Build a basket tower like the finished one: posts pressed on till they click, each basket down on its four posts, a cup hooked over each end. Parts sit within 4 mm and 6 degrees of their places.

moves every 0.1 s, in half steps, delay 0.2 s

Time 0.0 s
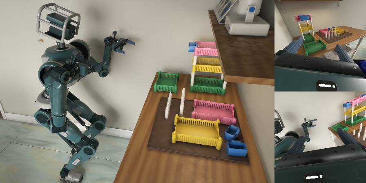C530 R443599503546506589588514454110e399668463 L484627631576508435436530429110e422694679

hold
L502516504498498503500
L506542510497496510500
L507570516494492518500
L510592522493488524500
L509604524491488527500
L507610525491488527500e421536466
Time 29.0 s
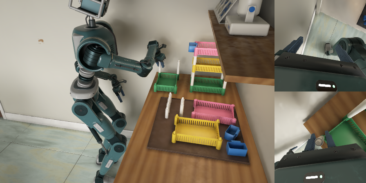C530 R544663634532587536575500434038e508629542 L464751657536593491489494401110e389661631

R487470486
R478464462500502500500
R470468436500508500500
R468480416499516502500
R469490406497520501500
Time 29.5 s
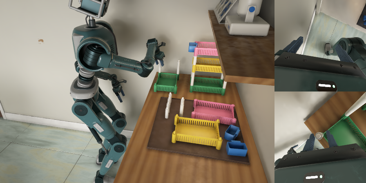C530 R541658630532588536575500434040e510628538 L464751657536593491489494401110e389661631

R475496400497522501500
R480498396498524503500
R485502394498524503500
R490500395497524501500e494502418
R494502395497524501500e493492413
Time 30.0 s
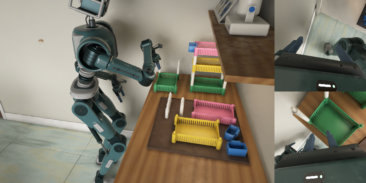C530 R534655604537588529562500421040e511633517 L464751657536593491489494401110e389661631

R499502393498524503500
R504502394498524503500
R507504396498522503500
R515504395499522502500
R518504397497524501500
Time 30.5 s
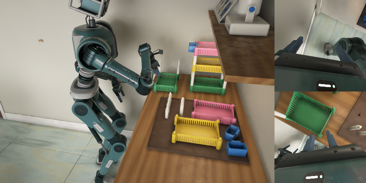C530 R533655575541589519542500409040e508633494 L464751657536593491489494401110e390661631

R521504399497524501500
R526504399499524502500
R533504399499522502500
R538506402499522502500
R542506404499524502500
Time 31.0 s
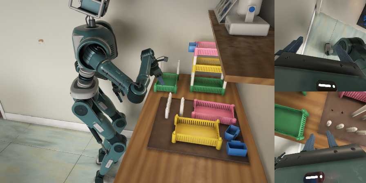C530 R538656547543590509521500402040e497630472 L464751657536593491489494401110e390661631

R544506408499524502500
R548506412499522502500
R553506417499518502500
R545504434500512500500
R534502453
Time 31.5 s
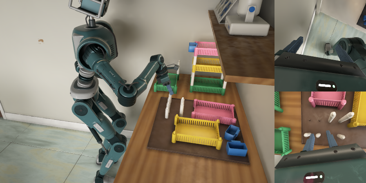C530 R550658521543591500500500400040e487625459 L464751657536593491489494401110e390661631

R521502473
hold
R500500500
hold
hold
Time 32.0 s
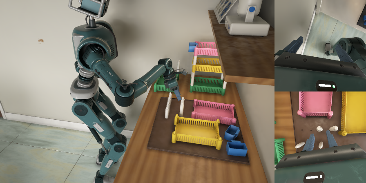C530 R558659509542591498494500400040e484623456 L464751657536593491489494401110e390661631

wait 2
R511522502501500498500
R521544500502500497500
R526556499
R529556498
R526554499
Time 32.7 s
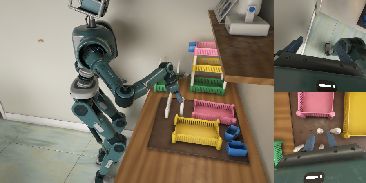C530 R561665509544590498494501400040e484625457 L464751657536593491489494401110e390661631

R522544499
R510524499
hold
hold
R500500500500500500460
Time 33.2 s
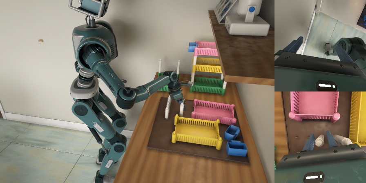C530 R567676509544590498494501400040e486630461 L464751657536593491489494401110e390661631

hold
hold
hold
hold
hold
